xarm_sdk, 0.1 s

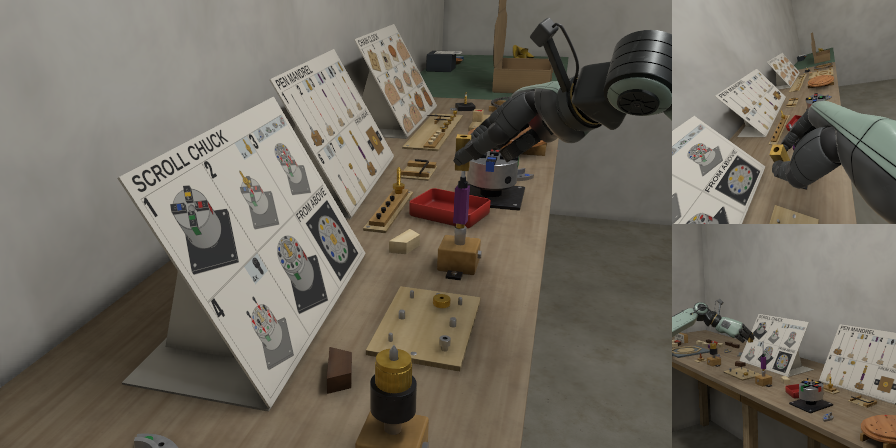R 580 -256 219, 74 -24 -62, -32 -95 -1, 5, tips 19 39 148, 22 71 150, 8 54 76, -14 52 67. Base. Camera 768 598 468, -1 -92 -38, -100 2 -2
arm.set_servo_cartesian([579.8, -256.5, 218.7, -178.6, -51.5, -19.8])
arm.set_gripper_position(34)
arm.move_thumb(19.2, 39.2, 148.0)
arm.move_index(22.3, 71.5, 150.0)
arm.move_middle(8.3, 54.4, 75.7)
arm.move_ring(-13.6, 51.5, 67.5)
base.move(0.0, 0.0, 0.0)

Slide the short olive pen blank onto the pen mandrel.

arm.set_servo_cartesian([569.8, -301.0, 240.8, -178.5, -51.8, -20.7])
arm.set_gripper_position(0)
arm.move_thumb(21.5, 54.5, 143.2)
arm.move_index(24.3, 56.2, 144.7)
arm.move_middle(8.3, 53.6, 76.3)
arm.move_ring(-13.5, 51.2, 67.7)
base.move(-0.1, 0.0, 0.0)
